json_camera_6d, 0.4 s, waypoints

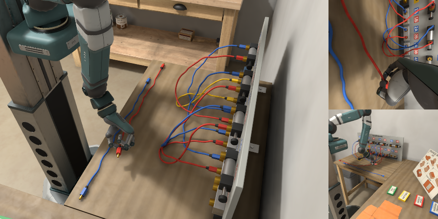R -157 144 997, -20 97 17, 98 19 10, 0, tips 18 39 105, 20 56 107, 7 44 62. Base. Camera 874, 0 -71 -71
{"arm": {"position": [-0.157, 0.144, 0.997], "rotation": [-0.061, -0.183, 0.981, 0.978, 0.187, 0.095], "gripper": 0.000, "thumb": [0.018, 0.039, 0.105], "index": [0.020, 0.056, 0.107], "middle": [0.007, 0.044, 0.062]}, "base": [0.000, 0.000, 0.000]}

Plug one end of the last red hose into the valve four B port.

{"arm": {"position": [-0.097, 0.137, 0.934], "rotation": [-0.363, -0.136, 0.922, 0.916, 0.132, 0.380], "gripper": 0.000, "thumb": [0.019, 0.049, 0.100], "index": [0.021, 0.044, 0.101], "middle": [0.007, 0.045, 0.062]}, "base": [0.000, 0.000, 0.000]}
